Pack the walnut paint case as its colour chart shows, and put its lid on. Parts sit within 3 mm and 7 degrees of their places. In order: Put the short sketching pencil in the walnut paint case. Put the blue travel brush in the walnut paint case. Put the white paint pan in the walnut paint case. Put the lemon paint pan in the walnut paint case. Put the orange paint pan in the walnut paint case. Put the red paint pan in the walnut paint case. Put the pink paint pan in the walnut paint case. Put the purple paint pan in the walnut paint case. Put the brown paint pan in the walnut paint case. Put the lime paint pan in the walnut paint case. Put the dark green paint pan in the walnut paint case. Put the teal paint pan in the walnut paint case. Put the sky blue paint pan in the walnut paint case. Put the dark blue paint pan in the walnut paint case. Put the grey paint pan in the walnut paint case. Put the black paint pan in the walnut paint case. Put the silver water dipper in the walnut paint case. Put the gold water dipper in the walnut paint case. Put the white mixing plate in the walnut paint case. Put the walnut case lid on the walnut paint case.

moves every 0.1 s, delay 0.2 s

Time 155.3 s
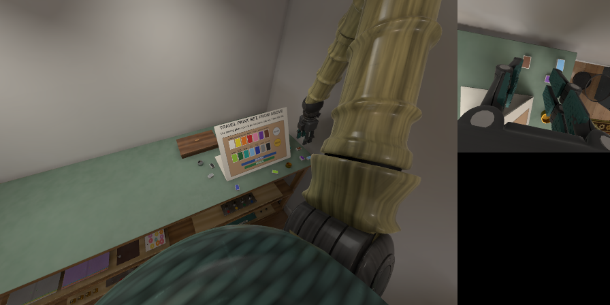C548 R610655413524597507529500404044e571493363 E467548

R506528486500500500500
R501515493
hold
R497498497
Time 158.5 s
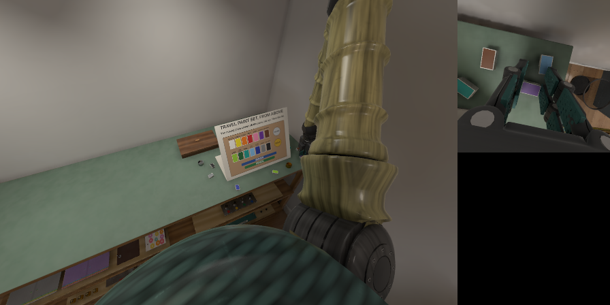C548 R613672404524597508532500405029e570503371 E467548

R494456521500500499500e503471476
R493451528e504471475
R492451532e505474476
R491452535e504479479
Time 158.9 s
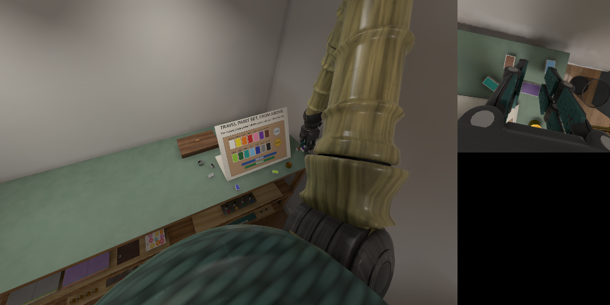C548 R611655413525597508532500405029e571491361 E467548

R490455537e502484484
R488455539e500487488
R485459541
R482465543
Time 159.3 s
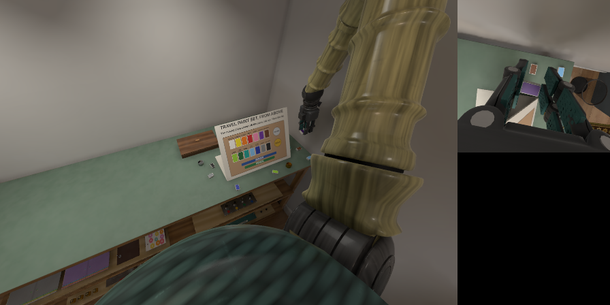C548 R607634429525597508532500405029e572484354 E467548

R478475548
R476486551e491516518
R475501552
R475514550
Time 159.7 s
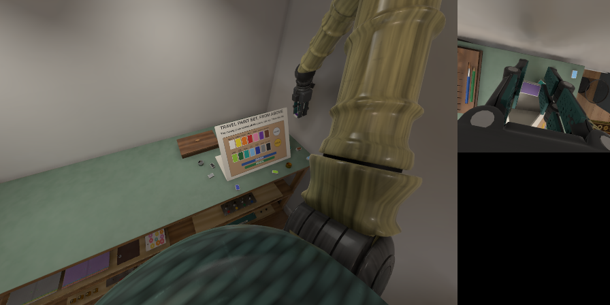C548 R598623449525597507532499405029e569486358 E467548

R474525547
R471530543e486539532
R470532540
R470533538
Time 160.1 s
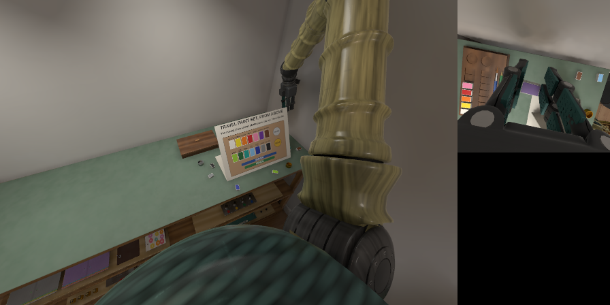C548 R587632469525597507531499405029e562502371 E467548

R469535537501497501500
R469535537501495500500
R470535536502494500500
R470536534502494501500
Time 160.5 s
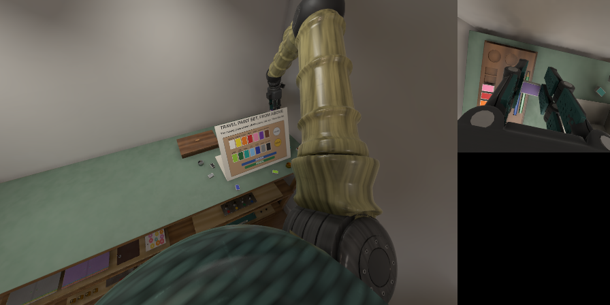C548 R574647486525597507535498406029e554521384 E467548

R473534530
R478531525
R485525517
R491519509e497524506
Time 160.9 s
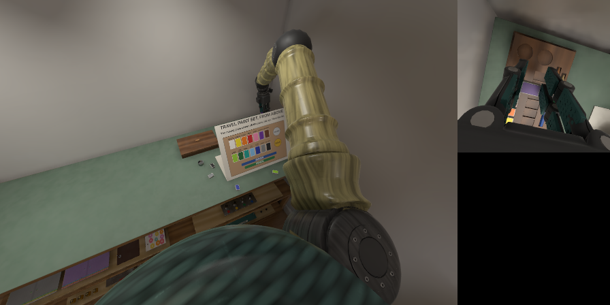C548 R562661500524597509539499408029e546542391 E467548

R496509504
hold
hold
hold
